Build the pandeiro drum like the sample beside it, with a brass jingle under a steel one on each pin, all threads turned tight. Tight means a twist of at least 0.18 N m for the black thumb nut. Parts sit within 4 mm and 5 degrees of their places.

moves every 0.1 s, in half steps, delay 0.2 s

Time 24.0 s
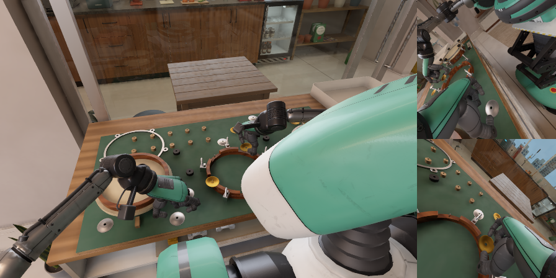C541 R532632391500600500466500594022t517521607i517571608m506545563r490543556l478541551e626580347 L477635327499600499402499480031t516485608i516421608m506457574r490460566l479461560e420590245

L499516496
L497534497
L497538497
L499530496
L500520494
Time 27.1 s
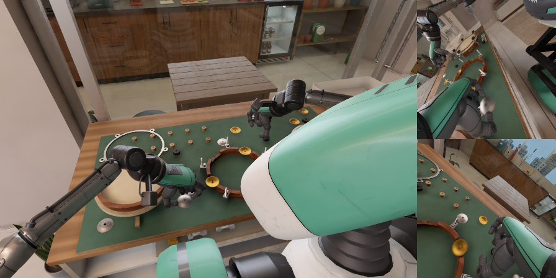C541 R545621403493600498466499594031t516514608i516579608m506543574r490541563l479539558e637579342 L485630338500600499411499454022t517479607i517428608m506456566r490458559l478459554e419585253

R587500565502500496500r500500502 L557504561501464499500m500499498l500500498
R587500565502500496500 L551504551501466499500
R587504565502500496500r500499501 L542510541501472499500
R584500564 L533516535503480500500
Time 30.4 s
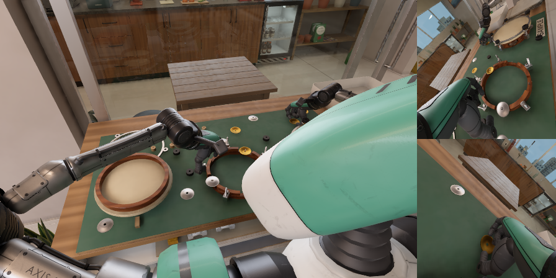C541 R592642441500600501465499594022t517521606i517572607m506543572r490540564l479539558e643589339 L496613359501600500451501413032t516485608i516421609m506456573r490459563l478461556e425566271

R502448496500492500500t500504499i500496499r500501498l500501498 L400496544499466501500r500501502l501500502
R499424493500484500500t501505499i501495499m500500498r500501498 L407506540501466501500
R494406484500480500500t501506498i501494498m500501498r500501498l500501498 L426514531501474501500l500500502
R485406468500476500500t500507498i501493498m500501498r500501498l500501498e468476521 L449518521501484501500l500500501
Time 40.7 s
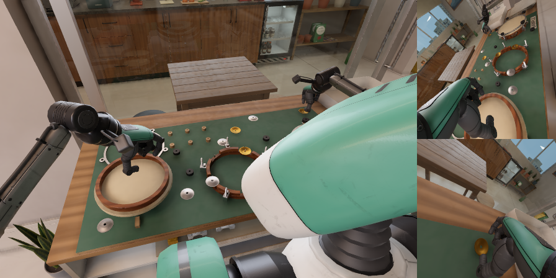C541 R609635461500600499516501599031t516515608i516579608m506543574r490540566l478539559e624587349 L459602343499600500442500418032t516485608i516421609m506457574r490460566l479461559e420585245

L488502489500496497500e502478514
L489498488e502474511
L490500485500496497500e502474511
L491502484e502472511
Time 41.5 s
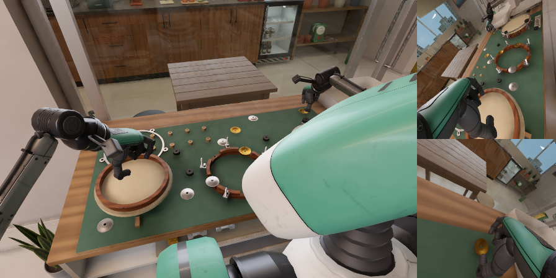C541 R608635461500600499516501599031t516515608i516579608m506543574r490540566l478539559e624587349 L454603341502600501446501416032t516485608i516421609m506457574r490460566l479461559e420591243

Re445512519 L502506487e496492522
L503506489500500497500e497498527
L496490498503496500500e497522548
L520466501515516505500e494460527
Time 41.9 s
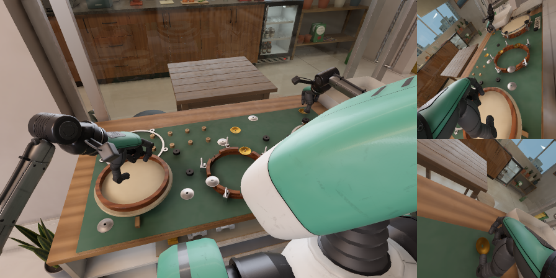C541 R609635461500600499517501599031t516515608i516579608m506543574r490540566l478539559e625586349 L453603340503600501448502415032t516485608i516421609m506457574r490460566l479461559e420598245

L533472498513516497500e493398480
L502526482496498496500e500398455
L485546474492490494500e499490496
L490532480e491554538
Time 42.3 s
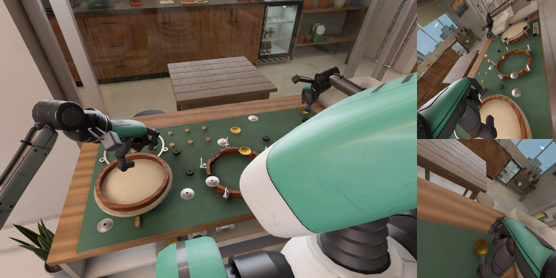C541 R608635461500600499516501599031t516515608i516579608m506543574r490540566l478539559e625586349 L457600343505600503445506417032t516485608i516421609m506457574r490460566l479461559e421581241

L509504492503504497500e481576563
L512506492501504499500e482576567
Re439514519 L513504491500506500500e486560563
L513502494501506501500e486548563
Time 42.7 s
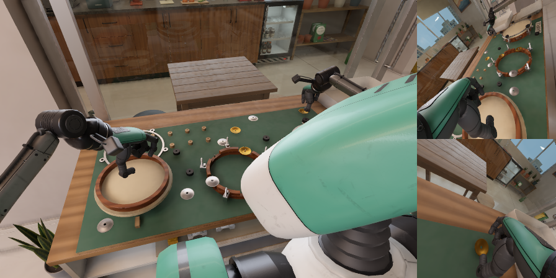C541 R608635461500600499516501599031t516515608i516579608m506543574r490540566l478539559e624586349 L457603343507600501446505416032t516485608i516421609m506457574r490460566l479461559e421583241

L514500498501506501500e489536563
L511498501500504503500e491522562
Re441512521 L508498500500504503500e494510553
L509498498500504503500e493506552
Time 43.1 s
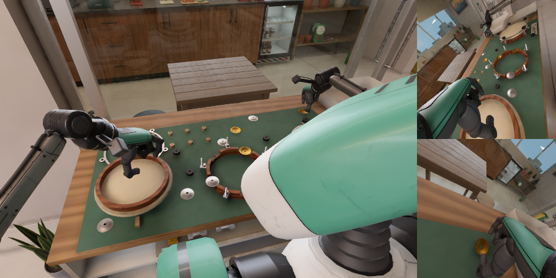C541 R608635461500600499517501599031t516515608i516579608m506543574r490540566l478539559e624586349 L459604343507600501443505418032t516485608i516421609m506457574r490460566l479461559e420587244

L507496499501504504500e494504551
L506496500e496498547
L506498500500502503500e496496544
Re442518519 L506498498500502503500e499492541
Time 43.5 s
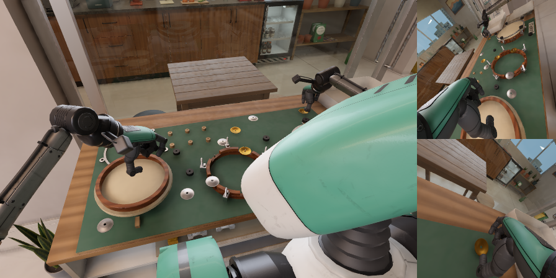C541 R608635461500600499516501599031t516515608i516579608m506543574r490540566l478539559e624586349 L461603344504600500441503420032t516485608i516421609m506457574r490460566l479461559e419587247

L504498496500502503500e496494541
L503496497501500504500e498494540
Le496490538
L502498496500502503500
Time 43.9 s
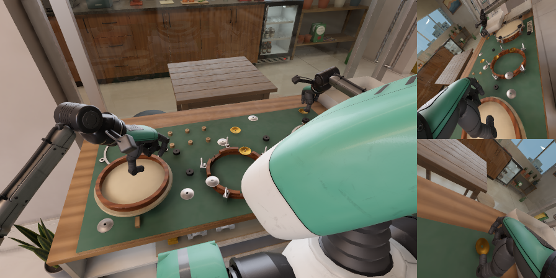C541 R608635461500600499516501599031t516515608i516579608m506543574r490540566l478539559e624587349 L461603344502600500440501420032t516485608i516421609m506457574r490460566l479461559e419586248

hold
L500500497
Le499486535
L502498496501500501500
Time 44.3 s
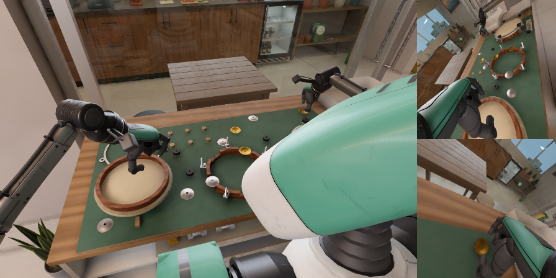C541 R608635461500600499516501599031t516515608i516579608m506543574r490540566l478539559e624586349 L462603344500600500439500421032t516485608i516421609m506457574r490460566l479461559e419586249

L502498496
hold
hold
R476514479 L513508515
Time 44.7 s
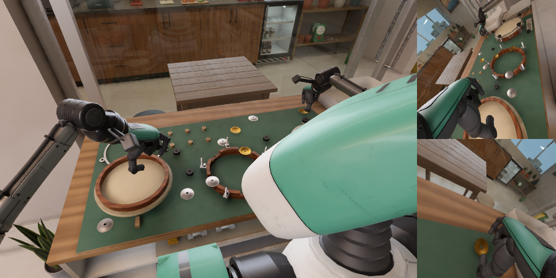C541 R608635461500600499516501599031t516515608i516579608m506543574r490540566l478539559e624586349 L462602344500600500439500421032t516485608i516421609m506457574r490460566l479461559e419585249

R477528477 L529516533e500480569
R477534477e449530518 L548528554e505474590
R474526480t500502499i500497500 L558532566
R476520479t501504499i501495500 L564538572500500500500
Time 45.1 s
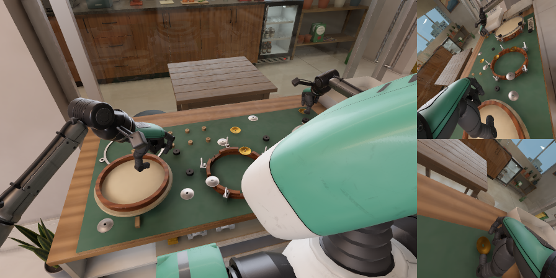C541 R609639461500600499516500599031t516515608i516579608m506543574r490540566l478539559e625588348 L467605351500600500439500421032t516485608i516421609m506457574r490460566l479461559e419583255

L565534576
R474502480t501505499i501495500 L566536575
Ri500495500 L568536576501502499500
Rt500503500i500495500 L568538576e544492613
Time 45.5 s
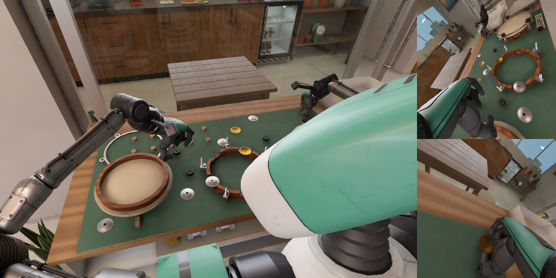C541 R609641461500600499516500599024t517519607i517574608m506543574r490540566l478539559e625589348 L479612366500600499439499421032t516485608i516421609m506457574r490460566l479461559e422579273

Rt500499500i500499500 L568538576e552494609
Rt500500499i501497499m500500499r500500499 L568538576
Rt500502499m500500497r500500497l501500498 L568538576
Rt500504499i501496499 L566538578
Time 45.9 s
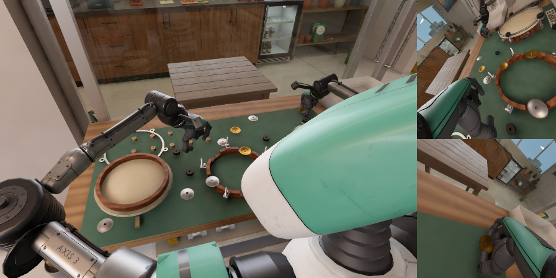C541 R609641461500600499516501599022t517520606i517572608m506543574r490540566l478539559e625589349 L492620382500600499438499421032t516485608i516421609m506457574r490460566l479461559e430577291

R474498480m500500497r500500497l501500497 L566536575
R474488480i500496499m500500497 L566536575e588520593
R473472479r500501498l500501498 L564534572
R473446479t500505499i500494499m500500498 L552528558503502500500
